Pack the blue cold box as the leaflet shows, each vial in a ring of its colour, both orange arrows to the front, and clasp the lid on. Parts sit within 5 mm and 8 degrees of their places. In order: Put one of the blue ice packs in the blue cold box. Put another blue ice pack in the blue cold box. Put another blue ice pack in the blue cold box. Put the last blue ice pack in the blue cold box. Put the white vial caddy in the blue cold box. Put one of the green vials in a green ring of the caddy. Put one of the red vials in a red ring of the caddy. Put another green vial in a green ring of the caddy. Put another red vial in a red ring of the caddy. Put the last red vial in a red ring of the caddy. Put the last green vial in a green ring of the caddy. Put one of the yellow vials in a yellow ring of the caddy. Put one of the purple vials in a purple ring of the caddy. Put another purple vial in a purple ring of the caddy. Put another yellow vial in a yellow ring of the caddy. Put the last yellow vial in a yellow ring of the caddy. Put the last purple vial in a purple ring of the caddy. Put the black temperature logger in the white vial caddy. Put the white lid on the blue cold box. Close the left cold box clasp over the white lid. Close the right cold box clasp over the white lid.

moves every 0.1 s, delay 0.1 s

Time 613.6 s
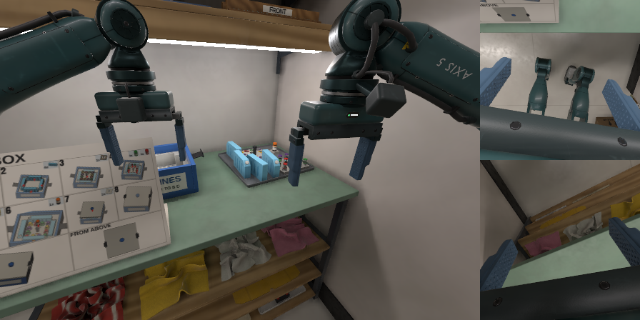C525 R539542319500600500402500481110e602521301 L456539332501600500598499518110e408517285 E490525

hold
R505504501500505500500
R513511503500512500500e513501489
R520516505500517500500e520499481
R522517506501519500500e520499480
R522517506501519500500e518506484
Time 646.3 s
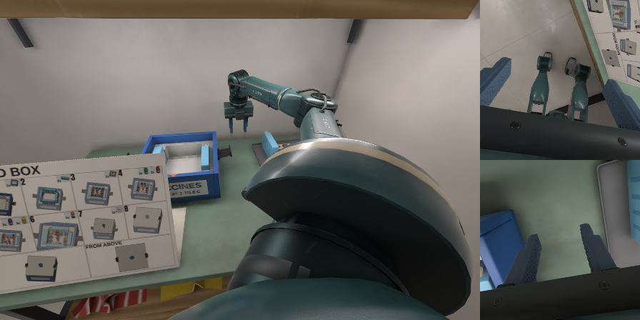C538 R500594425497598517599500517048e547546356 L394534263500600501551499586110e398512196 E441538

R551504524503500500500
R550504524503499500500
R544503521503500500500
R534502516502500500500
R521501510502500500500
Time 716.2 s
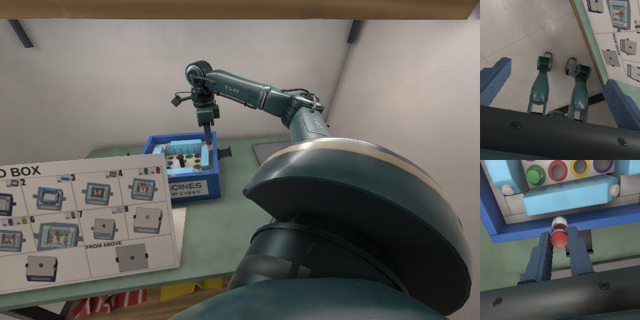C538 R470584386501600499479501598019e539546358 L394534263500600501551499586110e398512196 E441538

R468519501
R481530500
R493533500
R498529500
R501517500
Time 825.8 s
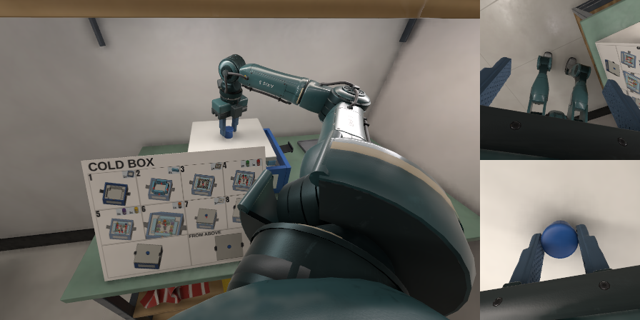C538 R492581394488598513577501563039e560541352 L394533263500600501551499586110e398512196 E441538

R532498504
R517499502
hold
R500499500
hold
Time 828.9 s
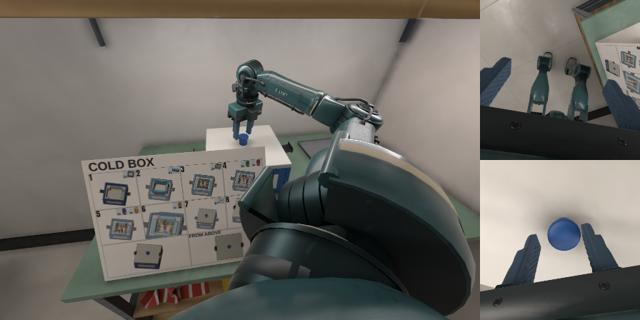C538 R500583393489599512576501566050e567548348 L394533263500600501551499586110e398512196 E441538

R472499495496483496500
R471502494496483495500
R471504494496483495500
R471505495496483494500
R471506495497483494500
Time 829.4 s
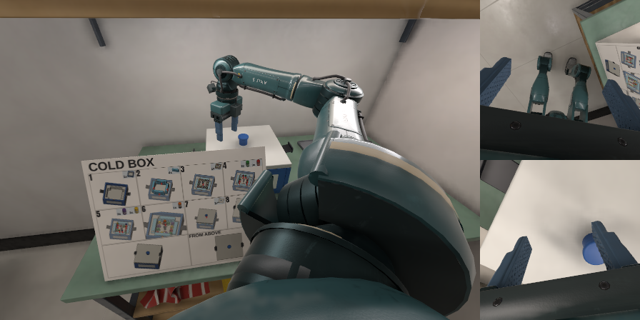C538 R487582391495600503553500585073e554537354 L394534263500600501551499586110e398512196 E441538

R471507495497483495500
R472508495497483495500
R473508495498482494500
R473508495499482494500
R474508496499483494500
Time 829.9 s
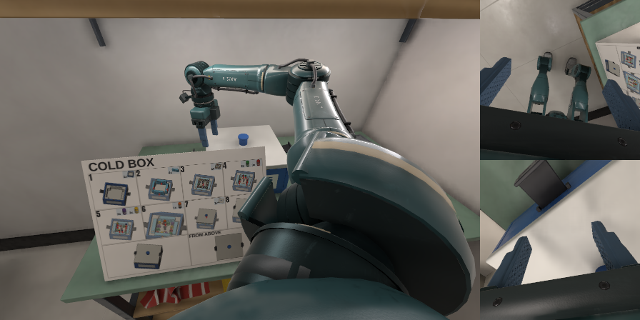C538 R472586388506600498524501597073e536529358 L394534263500600501551500586110e398512196 E441538

R476508497499483494500
R477509497500484495500
R478511497500486495500
R480515497500488495500
R483519498501489496500
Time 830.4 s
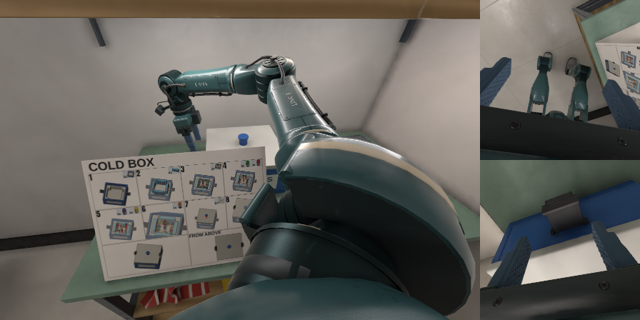C538 R460590387517599500495500600073e518528358 L394534263500600501551499586110e398512196 E441538

R489522499501493498500
R496521500
R500513500
hold
R500500500
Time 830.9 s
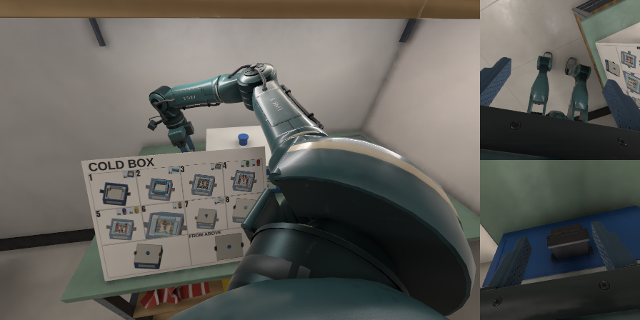C538 R455600386521598503485500599073e511531357 L394534263500600501551499586110e398512196 E441538

hold
R501500501
R504499505
R507499508
R506499506
hold
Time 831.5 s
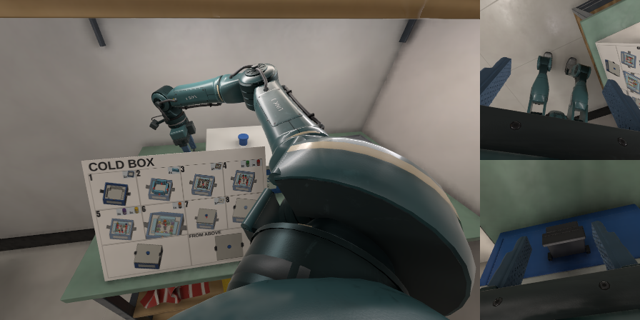C538 R457600388520598503485500599073e512531357 L394534263500600501551499586110e398512196 E441538

hold
R500500500500500500473
hold
hold
hold
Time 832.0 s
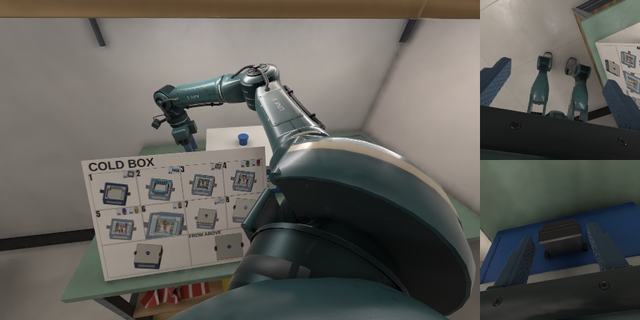C538 R457600388520598503485500599053e512531357 L394534263500600501551499586110e398512196 E441538

hold
hold
R501499500
R504492501
R510485502
R515483503
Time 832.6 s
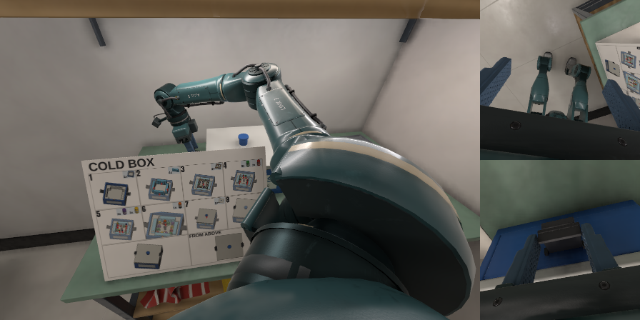C538 R458598389520598503486500599050e513531357 L394534263500600501551499586110e398512196 E441538

R518485503
R520489504e517494501
R521492504
R522496505501500499506
R520500505
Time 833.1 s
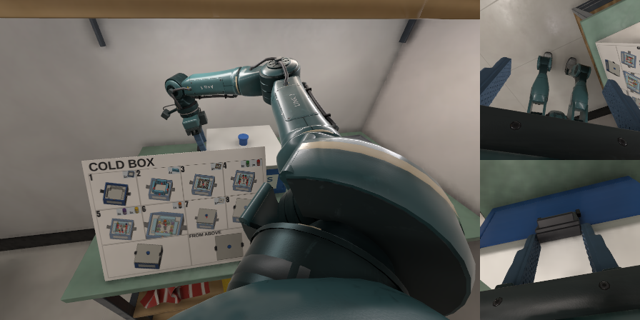C538 R468592390520598503485500599050e523528358 L394534263500600501551499586110e398512196 E441538

R513501504
R505501503
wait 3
R502501502
hold
hold
R501500501500500500514
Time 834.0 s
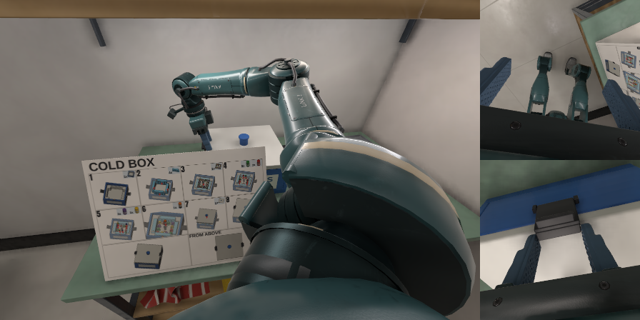C538 R472592390520598503485500599050e528529358 L394534263500600501551499586110e398512196 E441538

R501498500500500500508
R503489500
R509480500500500501510
R523478503500500503500
R536483505499500505500
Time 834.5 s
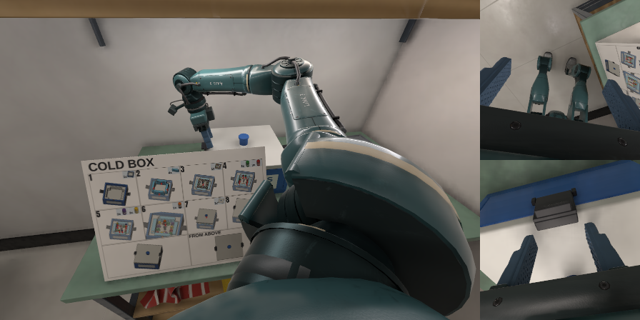C538 R474588390519598502485500599058e530528358 L394534263500600501551499586110e398512196 E441538

R546488507499500507500
R551490507499500507500
R553493507499501507500
R553497506499501507500
R553500506499500507500
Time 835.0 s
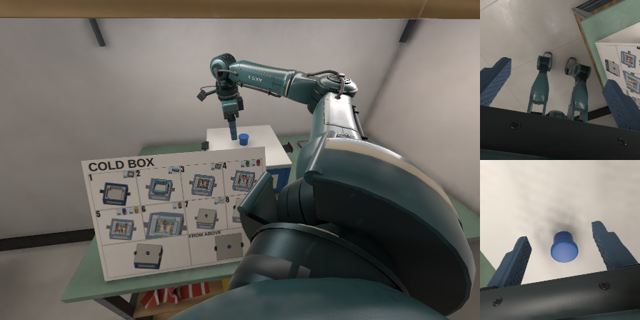C538 R496581394507600501485500599073e555537354 L394534263500600501551499586110e398512196 E441538

R553502506498500507500
R552506506498500507500e527532480
R551510506499500507500e524527480
R550513506499500507500e524516479
R551514506499500506500e524504479
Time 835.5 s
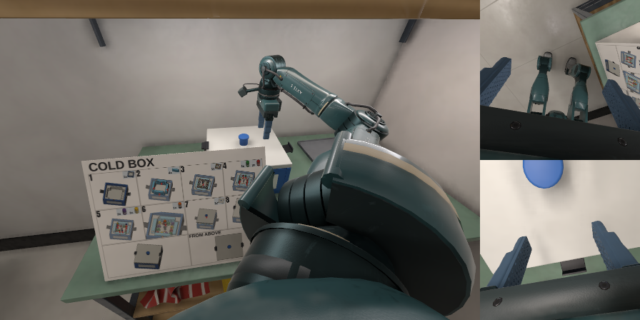C538 R523584397492600499485500599073e572553343 L394534263500600501551499586110e398512196 E441538

R548515506499500506500e522498480
R544517506499500506500e519494482
R535519504499500505500
R524520503499500504500
R512521502
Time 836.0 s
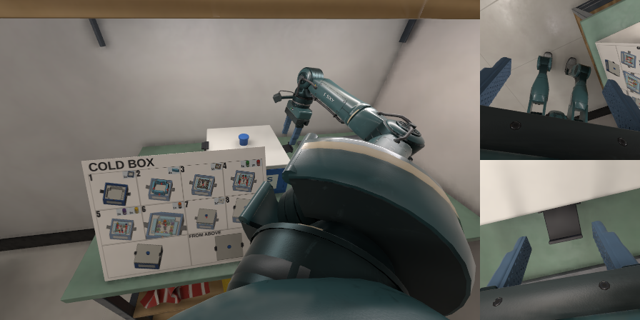C538 R547592400481598497485500599073e583554334 L394534263500600501551499586110e398512196 E441538

R504521501
R500514500
hold
hold
hold
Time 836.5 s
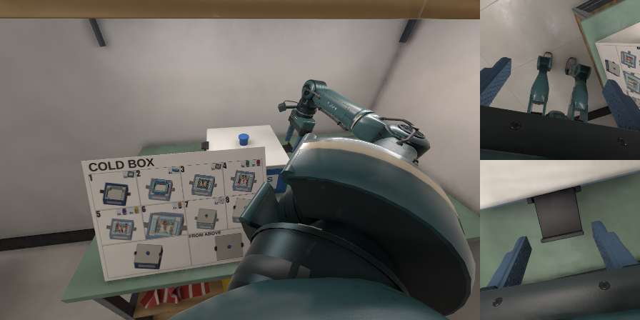C538 R550600401479598497485500599073e584555332 L394534263500600501551499586110e398512196 E441538

R500502501
R500503502500500500473
hold
R499501501
hold
R500500500
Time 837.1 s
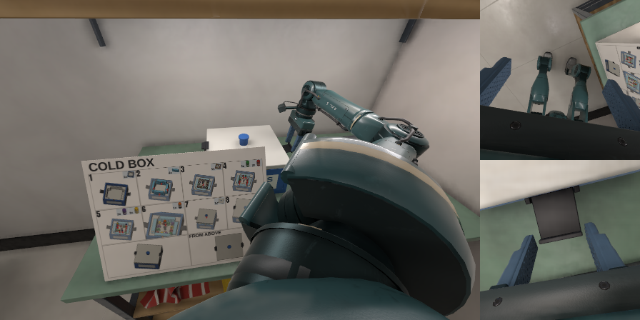C538 R550601401479598497485500599053e584555332 L394534263500600501551499586110e398512196 E441538

hold
R499498499
R495492499500500500496
R490486498
R485483497
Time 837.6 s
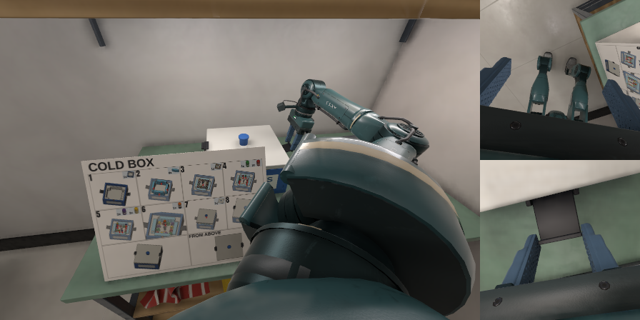C538 R549599401479598497485500599050e583554332 L394534263500600501551499586110e398512196 E441538

R481485497500500500500
R478489497
R477493496501500500506e496502504
R477498496
R479502497
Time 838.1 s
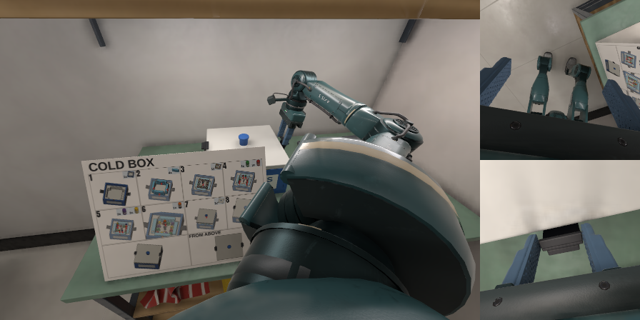C538 R539593400481598498485499599050e582553335 L394534263500600501551499586110e398512196 E441538

R487502498
R495502499500500501500
hold
hold
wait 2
R498501499500500501514
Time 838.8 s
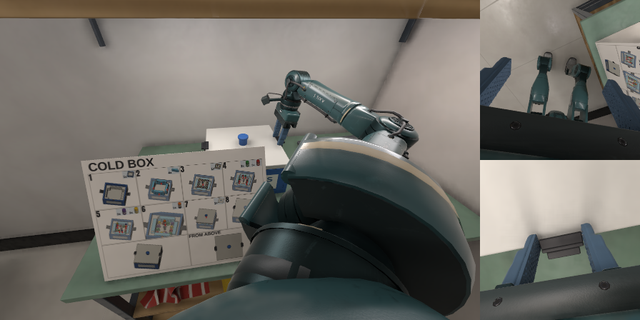C538 R535593399481598497485500599050e580552336 L394533263500600501551499586110e398512196 E441538

R500498499500500499508
R503488500501500497500
R505476499501500496500
R512471492501500495500
R520471485501501493522e509491492
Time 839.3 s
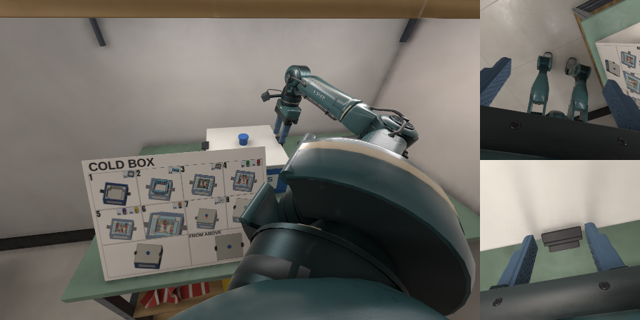C538 R537588399485599498484500599058e580551337 L394534263500600501551499586110e398512196 E441538

R530475479501501492500e518486482
R534479476501500492500e522482476
R530485478500500493500e519483478
R522489484500500495500e514486483
R512494492
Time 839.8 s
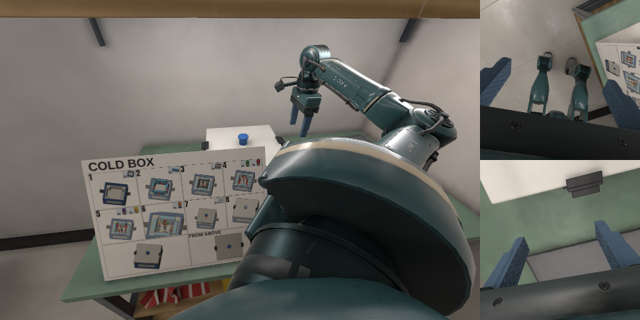C538 R551575389498600500485500599080e588544329 L394533263500600501551499586110e398512196 E441538

hold
hold
hold
hold
hold
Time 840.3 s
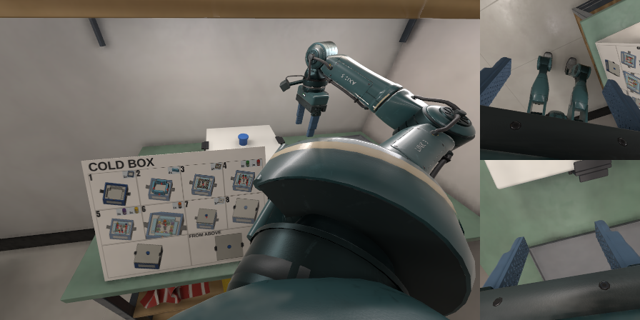C538 R554574387500600500485500599080e590543326 L394534263500600501551499586110e398512196 E441538

hold
hold
hold
hold
hold
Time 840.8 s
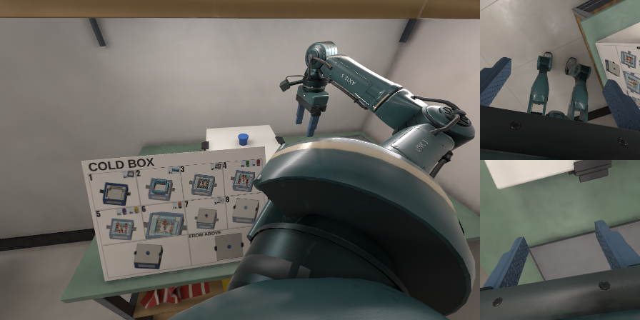C538 R554574387500600500485500599080e590543326 L394534263500600501551499586110e398512196 E441538

hold
hold
hold
hold
hold
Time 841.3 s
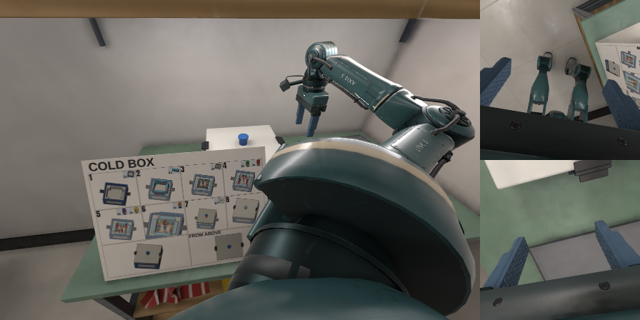C538 R554574387500600500485500599080e590543326 L394534263500600501551499586110e398512196 E441538

done
